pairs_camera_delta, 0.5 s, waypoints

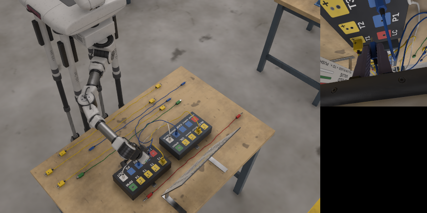R -64 256 1751, 40 24 88, -70 -55 46, 13. Base. Camera 1649, 1 -64 -77

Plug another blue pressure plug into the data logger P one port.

position x=-17 y=+6 z=+34 rotation rx=-0.2 ry=+0.0 rz=+0.1 grip=-13 | base forward=+0 left=+0 turn_left=+0.0
